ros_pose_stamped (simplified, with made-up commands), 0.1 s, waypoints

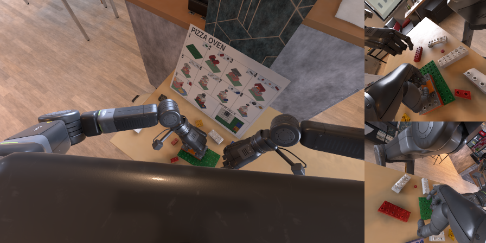R 160 -170 94, 0 0 -100, -50 86 0, 37, tips 15 11 113, 15 83 114, 6 43 75, -10 40 66, -21 39 59. L 214 -27 42, -2 -3 -100, 43 90 -3, 0, tips 18 -35 106, 19 -57 108, 7 -44 74, -9 -40 66, -21 -39 60. Base. Head 5 66. Camera 54 4 692, 39 4 -92, 9 -100 0
right_pose: {position: {x: 0.1601, y: -0.1697, z: 0.0942}, orientation: {x: 0.260, y: -0.966, z: -0.002, w: 0.001}}
right_gripper: {position: 0.0370}
right_thumb: {thumb_x: 0.0148, thumb_y: 0.0112, thumb_z: 0.1132}
right_index: {index_x: 0.0151, index_y: 0.0828, index_z: 0.1140}
right_middle: {middle_x: 0.0057, middle_y: 0.0435, middle_z: 0.0746}
right_ring: {ring_x: -0.0097, ring_y: 0.0401, ring_z: 0.0657}
right_little: {little_x: -0.0211, little_y: 0.0390, little_z: 0.0593}
left_pose: {position: {x: 0.2141, y: -0.0268, z: 0.0417}, orientation: {x: -0.222, y: -0.975, z: 0.015, w: 0.006}}
left_gripper: {position: 0.0001}
left_thumb: {thumb_x: 0.0175, thumb_y: -0.0351, thumb_z: 0.1063}
left_index: {index_x: 0.0186, index_y: -0.0567, index_z: 0.1078}
left_middle: {middle_x: 0.0065, middle_y: -0.0438, middle_z: 0.0742}
left_ring: {ring_x: -0.0094, ring_y: -0.0402, ring_z: 0.0659}
left_little: {little_x: -0.0213, little_y: -0.0389, little_z: 0.0598}
base: {forward: 0.0000, left: 0.0000, turn_left: 0.000}
head: {pan: 0.086, tilt: 1.153}

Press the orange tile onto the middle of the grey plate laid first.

right_pose: {position: {x: 0.1601, y: -0.1704, z: 0.0941}, orientation: {x: 0.262, y: -0.965, z: -0.003, w: 0.001}}
right_gripper: {position: 0.0373}
right_thumb: {thumb_x: 0.0147, thumb_y: 0.0111, thumb_z: 0.1132}
right_index: {index_x: 0.0151, index_y: 0.0827, index_z: 0.1141}
right_middle: {middle_x: 0.0057, middle_y: 0.0435, middle_z: 0.0747}
right_little: {little_x: -0.0205, little_y: 0.0390, little_z: 0.0592}
left_pose: {position: {x: 0.2137, y: -0.0267, z: 0.0361}, orientation: {x: -0.222, y: -0.975, z: 0.017, w: 0.005}}
left_gripper: {position: 0.0009}
left_thumb: {thumb_x: 0.0175, thumb_y: -0.0371, thumb_z: 0.1053}
left_index: {index_x: 0.0186, index_y: -0.0536, index_z: 0.1068}
left_middle: {middle_x: 0.0065, middle_y: -0.0437, middle_z: 0.0722}
left_ring: {ring_x: -0.0104, ring_y: -0.0402, ring_z: 0.0640}
left_little: {little_x: -0.0213, little_y: -0.0388, little_z: 0.0578}
base: {forward: 0.0001, left: 0.0001, turn_left: 0.000}
head: {pan: 0.097, tilt: 1.144}
